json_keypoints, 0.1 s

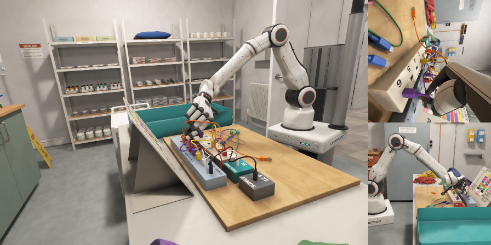R 753 -112 95, 77 -12 -63, 26 95 13, 0, tips 21 52 177, 23 82 179, 9 64 89, -14 61 79, -31 59 72. Base. Camera 1194 536 388, -53 -80 -29, -82 57 -6
{"arm": {"points": [660.8, -96.9, 170.6, 749.9, -121.3, 93.5, 755.3, -102.1, 96.2], "thumb": [21.1, 51.6, 176.7], "index": [23.0, 81.7, 178.8], "middle": [9.4, 64.3, 88.6], "ring": [-14.1, 60.8, 79.4], "little": [-31.0, 59.2, 72.2]}, "base": [0.0, 0.0, 0.000]}

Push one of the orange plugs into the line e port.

{"arm": {"points": [660.3, -97.6, 166.7, 749.5, -121.9, 89.5, 754.8, -102.8, 92.2], "thumb": [22.2, 62.2, 173.7], "index": [24.5, 71.3, 175.5], "middle": [9.3, 64.4, 88.6], "ring": [-14.2, 60.9, 79.0], "little": [-30.2, 58.7, 72.8]}, "base": [-0.1, 0.0, 0.000]}
